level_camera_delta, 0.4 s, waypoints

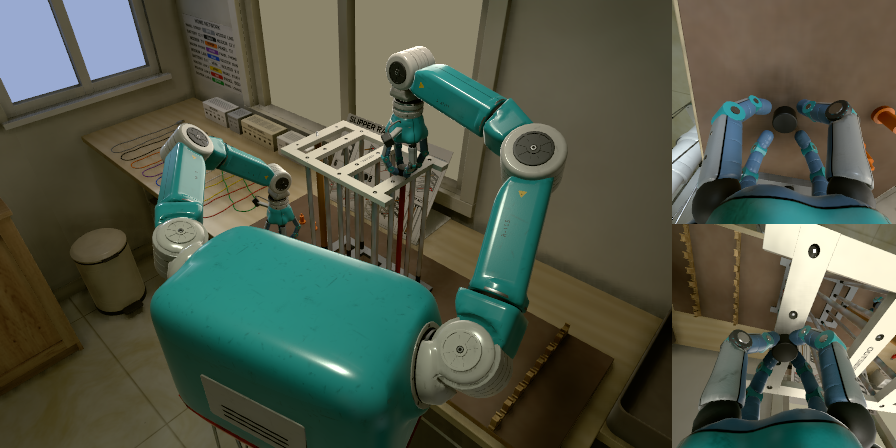R 126 518 866, 0 100 -1, -24 1 97, 19, tips 0 -15 122, 17 0 122, 0 17 122, -16 0 122. L -194 910 1132, -1 100 -1, -26 0 97, 41, tips 0 28 123, 27 0 123, 0 -27 123, -27 0 123. Base. Camera 946, -2 61 80, 100 3 0

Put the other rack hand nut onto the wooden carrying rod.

R500501500500500500485t500523485i466500474m500465472r534500474 L501503500500500500479t500487497i484500495m500517495r516500495 B500500500
